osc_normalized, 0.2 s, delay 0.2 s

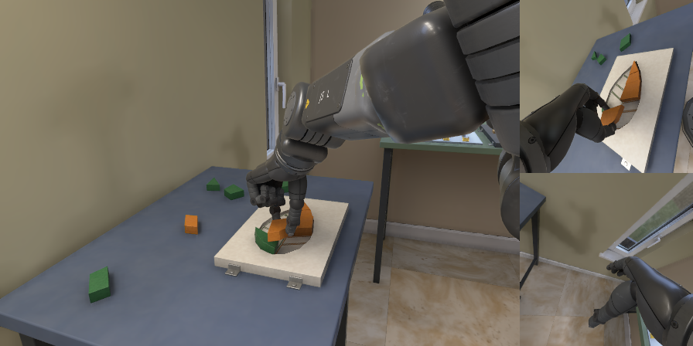R 312 -429 1069, 0 0 -100, 98 -17 0, 96, tips 15 -12 123, 21 106 124, 4 106 125, -13 107 122, -28 104 102. L 331 269 927, 2 0 -100, -84 54 -2, 17, tips 15 -25 124, 15 -68 125, 7 -45 63, -10 -42 56, -22 -42 51. Camera 84 748 1201, 49 -81 -33, -86 -51 -3

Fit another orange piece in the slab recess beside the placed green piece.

[0.000, 0.000, 0.000, 0.000, 0.000, 0.000, -1.00, 0.000, 0.000, 0.000, 0.000, 0.000, 0.000, 0.000, 0.000, 0.000, 0.000, 0.000, 0.000, 0.000, 0.000, 0.000, -0.006, -0.009, -0.012, -0.001, 0.003, -0.040, 0.96, 0.000, 0.000, 0.000, 0.000, 0.000, 0.000, 0.000, 0.000, 0.000, 0.000, 0.000, 0.000, 0.000, 0.000, 0.000]
